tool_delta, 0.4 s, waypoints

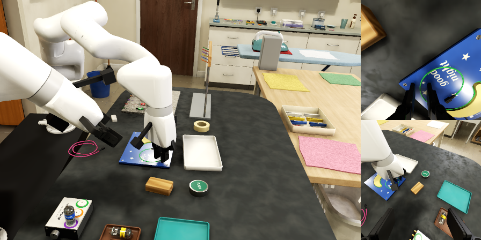R -145 331 601, 63 71 32, 45 0 -89, 89. L -32 524 815, 6 100 6, -73 0 68, 22. Camera 1412, 2 44 90, 100 -5 0

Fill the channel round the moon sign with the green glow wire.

R500500500 L501500503500500500500
